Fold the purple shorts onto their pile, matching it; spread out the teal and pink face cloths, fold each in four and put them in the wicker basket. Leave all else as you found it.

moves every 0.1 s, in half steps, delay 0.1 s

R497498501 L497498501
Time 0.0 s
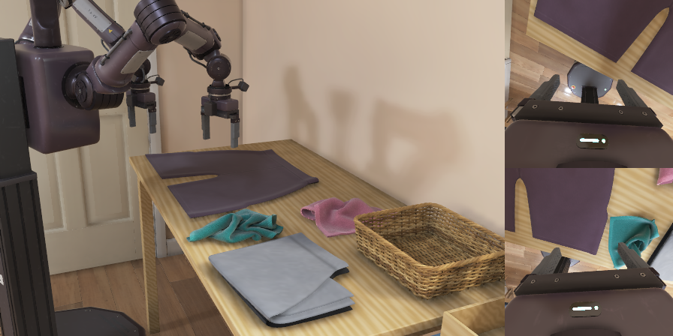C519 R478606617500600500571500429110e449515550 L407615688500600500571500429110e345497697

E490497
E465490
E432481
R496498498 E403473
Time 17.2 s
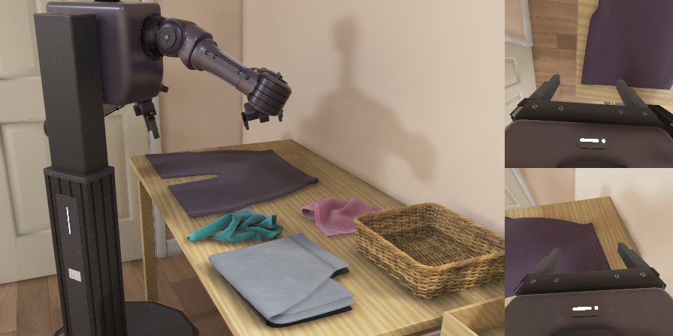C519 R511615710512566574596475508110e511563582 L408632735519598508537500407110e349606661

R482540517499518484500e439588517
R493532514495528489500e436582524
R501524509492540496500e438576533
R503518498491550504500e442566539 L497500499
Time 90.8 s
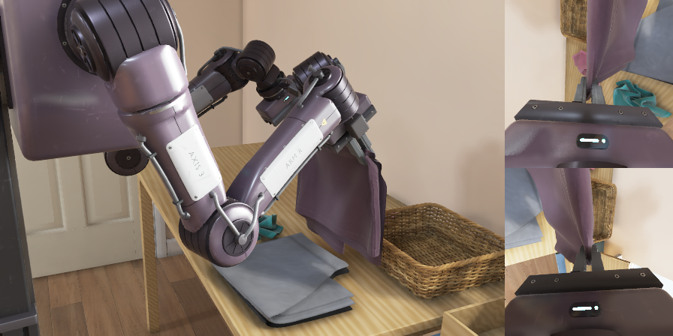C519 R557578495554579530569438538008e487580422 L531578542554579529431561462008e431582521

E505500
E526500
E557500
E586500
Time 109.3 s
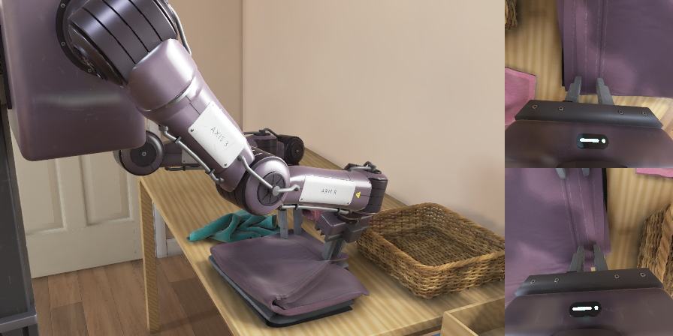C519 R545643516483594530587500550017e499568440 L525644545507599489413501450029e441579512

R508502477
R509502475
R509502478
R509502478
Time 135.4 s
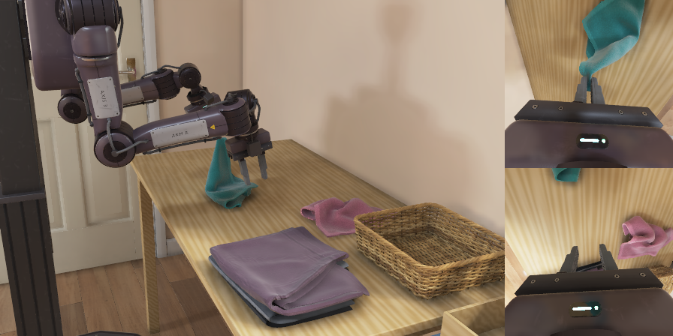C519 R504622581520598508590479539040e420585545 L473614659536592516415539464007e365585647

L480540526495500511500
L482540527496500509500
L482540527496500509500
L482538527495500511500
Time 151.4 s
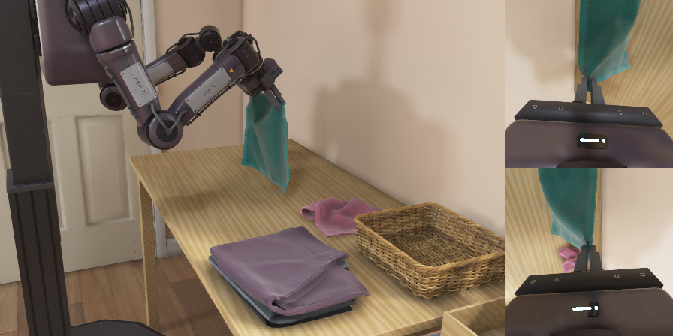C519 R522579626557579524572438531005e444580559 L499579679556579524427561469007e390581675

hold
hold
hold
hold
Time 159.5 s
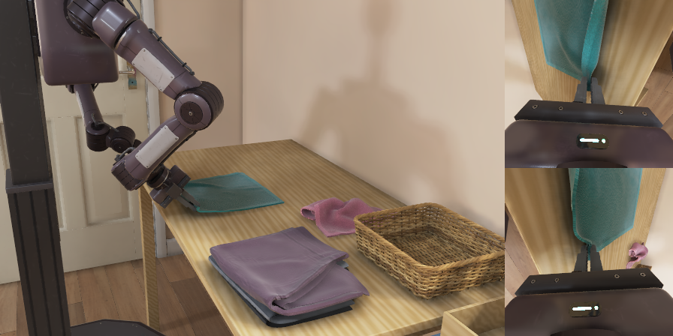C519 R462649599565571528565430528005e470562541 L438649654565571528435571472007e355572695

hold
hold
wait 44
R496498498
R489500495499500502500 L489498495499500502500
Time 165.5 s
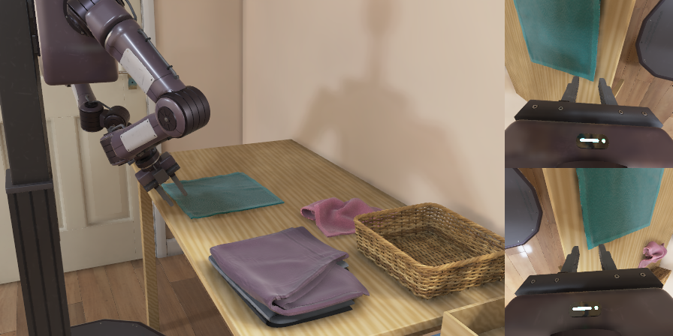C519 R450640594547586520579449534043e463561521 L426639649547586520421551466043e351568699

R516478509497500512500 L518476508495500511500
R516480509496500509500e451494440 L517480507496500509500
R517480507497498507506e444502452 L517480505497500507507
R519480510497498507500e431516462 L521482507497500507500
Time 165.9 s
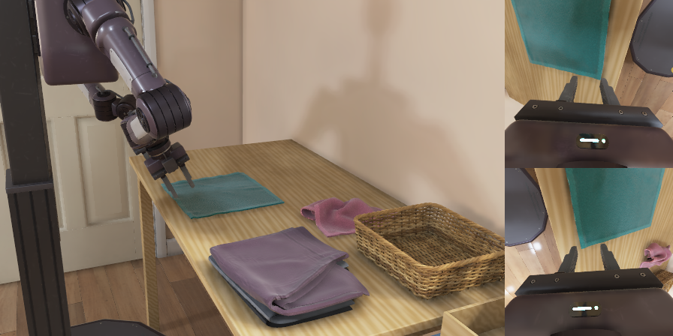C519 R454635596539590517583457535049e456557507 L430635651539591516417542465049e351565702

R521482511497500507500e421530475 L521484507497500507500e471508477
R524482510498500506500 L520482509497500507500e468514467
R524482510498498506500 L522482509498500506500
R523484508498500506500 L518486510498500506500
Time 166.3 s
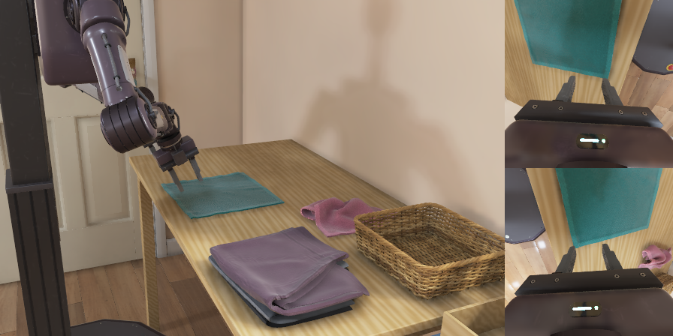C519 R459631599534593515585463537050e439563501 L436631653534593515414537464050e345567697

R515490500498502504500 L510490507498500504500
R508496497 L501496503499500502500
hold
hold
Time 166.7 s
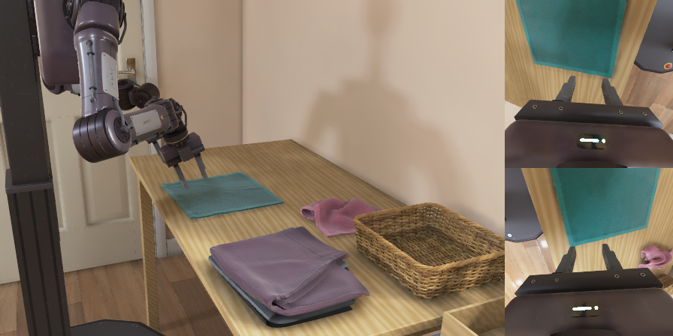C519 R461629599531594514586466537050e425569504 L438629654531594513413534463050e341571689

hold
hold
R522504514498498506504 L523504508498500506503
R547512527493498512500 L546512520495498513500
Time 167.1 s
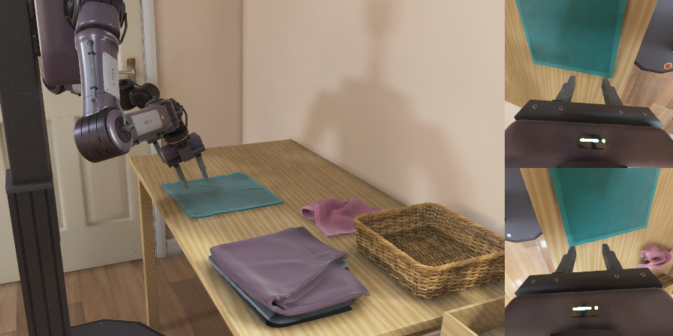C519 R462629599531594514586466537050e426569503 L438629655531594513413534464050e341571689

R554518527491500516507 L550518526493496517507
R559520529492498518500 L552520526493496517500
R557522529492496518510 L552520526492498518503
R548522525492496518500 L545522521492498518500
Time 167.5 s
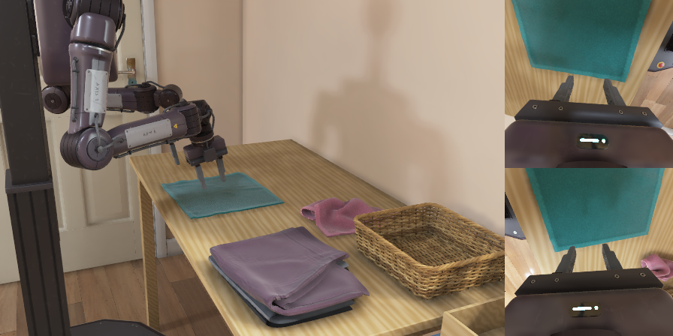C519 R475634606518598508589480540050e409583529 L450634660518598508411520460060e348582665

R538522518491498516500 L537522516493498517500
R531522515493500512500 L528522510495498511500
R525522513497500507500 L524524510497498507500
R521526511497500507500 L522526509495500507500
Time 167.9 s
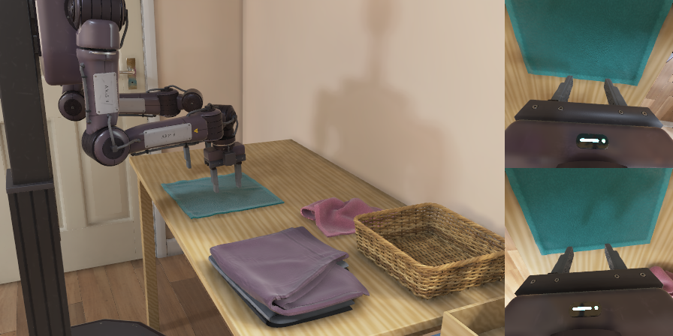C519 R484639610506600503590493542060e414586548 L458639664507600503410508458060e363586656

R518528508497500507500 L518528508495500507500
R516530504497500507500 L513530505497500507500
R508524501498500506500 L507524503498500506500
R502510501 L502510501
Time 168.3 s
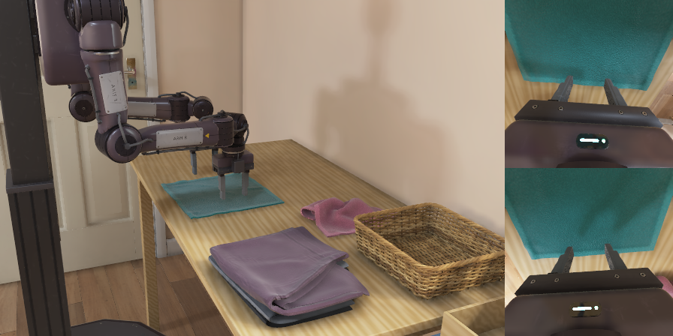C519 R488646612500600500590500543060e420586554 L462646666501600500409501458060e371586654

hold
L496498498500500500500
hold
hold
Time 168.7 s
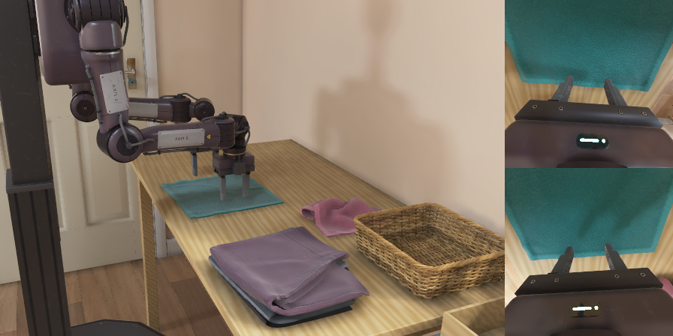C519 R488647612500600500590500543060e421586554 L462647665500600500409500458060e372586654

R500510500 L500508500
R499518497 L500516500
R499520497 L498520499
R499520497 L498520499
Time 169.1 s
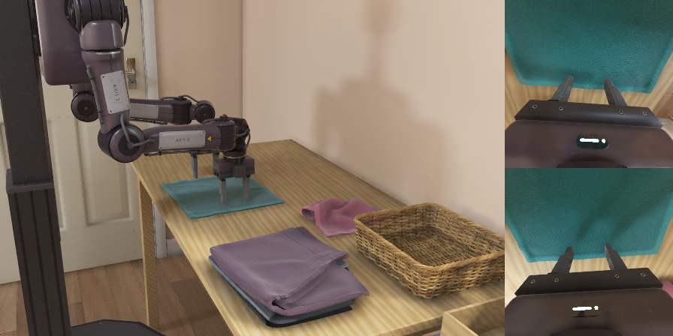C519 R488649612500600500590500543060e422586553 L463649666500600500409500458060e373586654

R498520499 L498520499
R500518500 L498518499
R500510500 L498510499
hold
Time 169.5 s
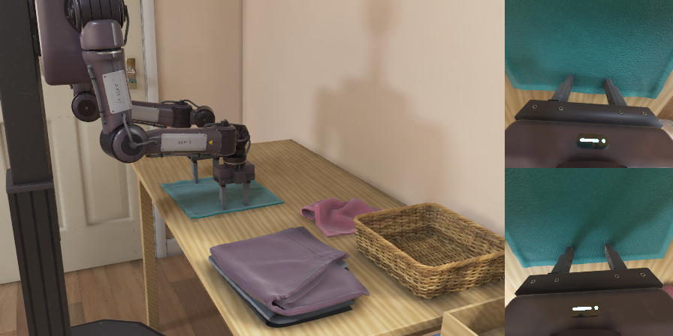C519 R488653612500600500590500543060e423586552 L463653666500600500409500458060e373586654

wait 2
R498504499500500500493 L498504499500500500492
hold
R498502499500500500493
hold
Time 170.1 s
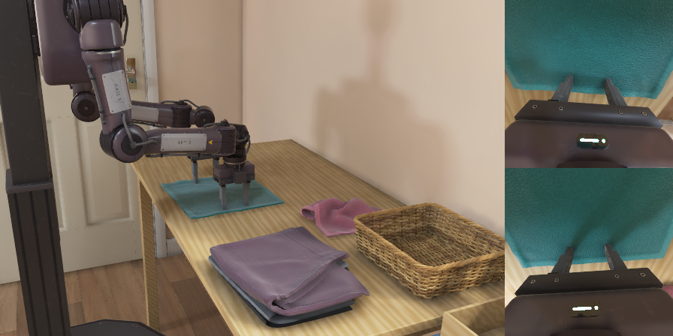C519 R488653612500600500590500543055e424586552 L463653666501600500409500458060e373586654

R499504497500500500497
R499504497500500500490
R498502499500500500495 L496504498500500500493
hold
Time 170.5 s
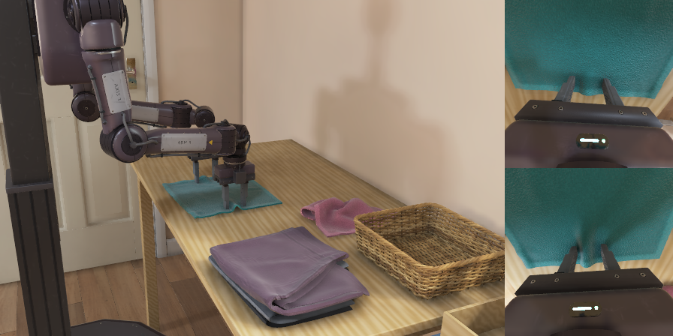C519 R488653612500600500590500543043e424586552 L463653666501600500409501458052e373586654

L496504500501500503497
hold
R496504498500500500493 L496504500500500500494
hold
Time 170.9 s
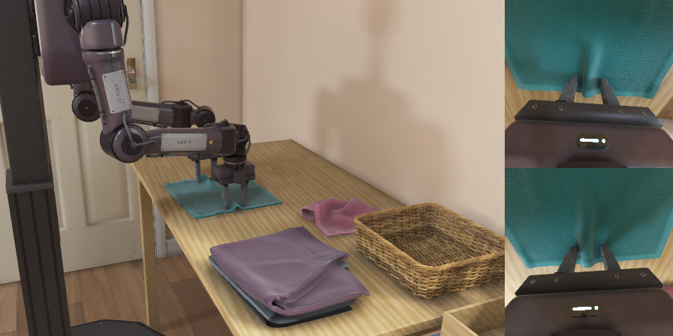C519 R488653612500600500591500542045e424586552 L463653666500600500409500458043e374586654

hold
hold
hold
hold
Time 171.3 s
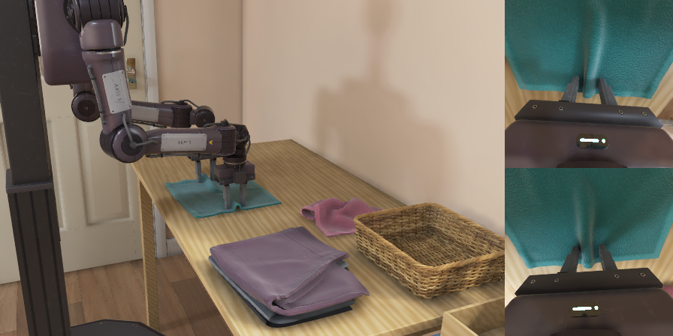C519 R488653612500600501591499542038e424586552 L463653666501600500409501458037e373586654

R498502499499500502492 L496504498499500502493
hold
L496504500500500500493
hold
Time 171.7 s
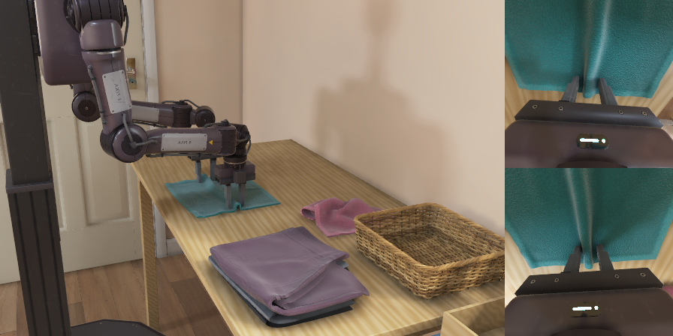C519 R488653612500600500591500542030e424586553 L463653666500600500409500458037e374586654

hold
L496504498499500502497
R498502499500500500492 L496504498499500502492
hold
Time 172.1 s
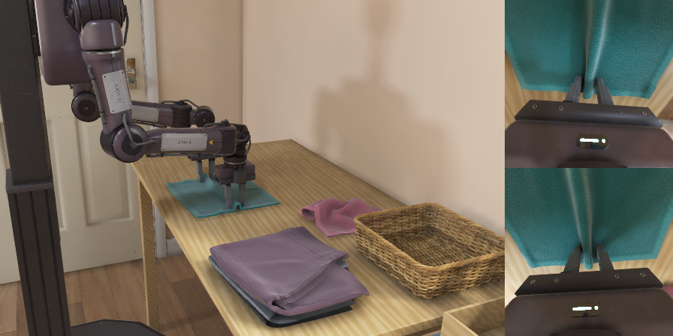C519 R488653612500600500591500542030e424586553 L463653666500600500409500458028e374586654

hold
hold
hold
hold
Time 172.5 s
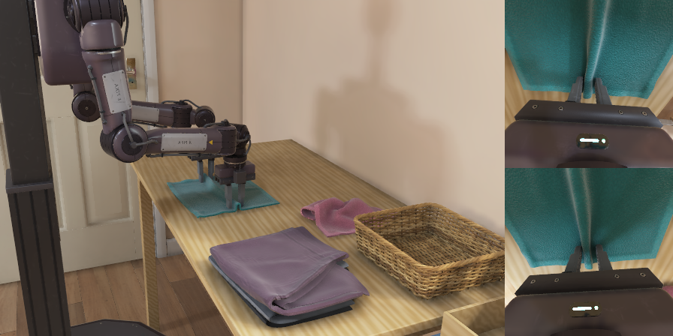C519 R488653612500600500591500542022e424586553 L463653666500600500409500458023e374586654

R496502498500500500492 L496504500500500500492
hold
hold
hold
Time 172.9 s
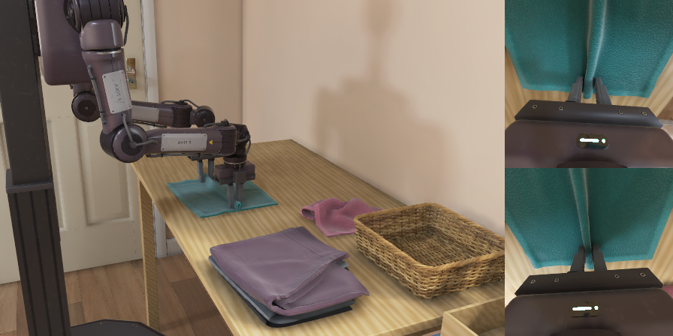C519 R488653612500600500591500542015e424586553 L463653666501600500409500458020e373586654

hold
hold
R498504499500500500494 L496504498502500501493
hold
R496502498 L496504500
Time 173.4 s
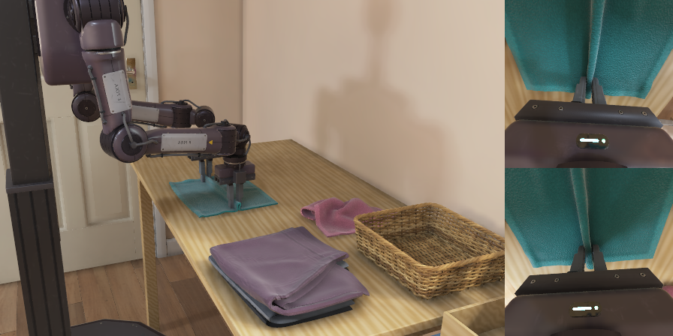C519 R488653612500600500591500542015e424586552 L463653666501600500409501458010e373586654

hold
hold
hold
R496502498500500500495 L496504500499500502495
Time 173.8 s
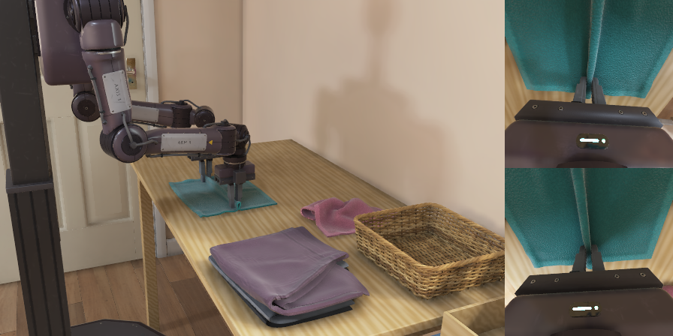C519 R488653612500600501591500542010e424586552 L463653666501600501409501458010e373586655

R499502497500500500495 L496504500499500502495
L496504500500498500495
R496504498
hold
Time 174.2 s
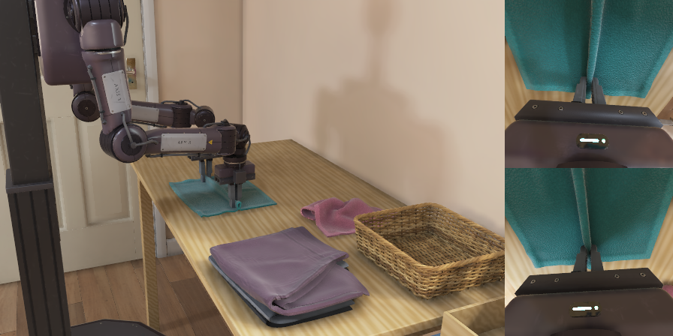C519 R488653612500600501591499542007e423586552 L463653666501600500410501457009e373586654

hold
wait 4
R499490497499500497500 L496490498501500498500
R499478497502500494500 L498478499502500494500
R500470500504498491500 L499470502504500491500
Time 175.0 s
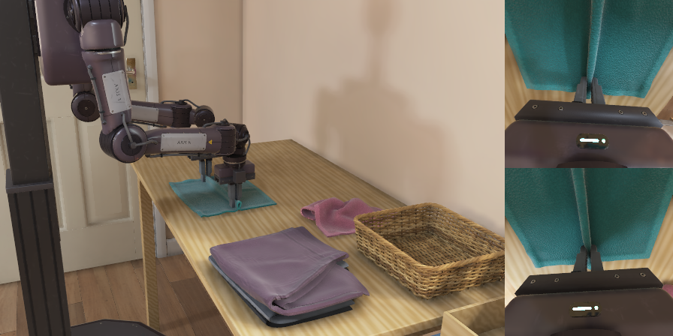C519 R488652612501600501591499542006e423586552 L463652666501600500410501457008e373586654

R500466500504498491500 L499466502504500491500
R504464502503500493500 L502466501505500493500
R506466502503502493500 L506466502505500493500
R505466504504500491500 L507466503504500491500
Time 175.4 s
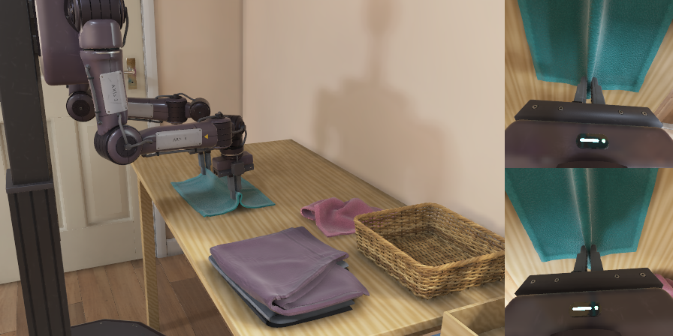C519 R489645612507600503590492543006e421586549 L463645666507600504410508457008e369586656

R506464502504500491500 L507464503504500491500
R509462504505500489500 L509462504505500489500
R513462505507500488500 L510462507505500487500
R517462507508500486500 L515462506505500487500
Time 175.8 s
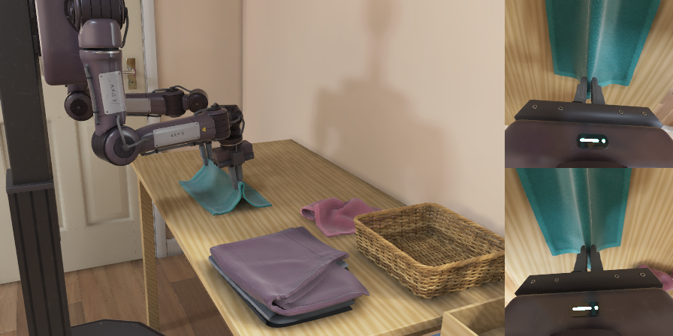C519 R491638613515599507589484542006e420586547 L465638667515599507411516458008e367586658

R520462509506500485500 L520462509505500487500
R525460513506500485500 L525460513508500486500
R529460514506500485500 L529460514508500486500
R531458513506500485500 L531458515506500485500
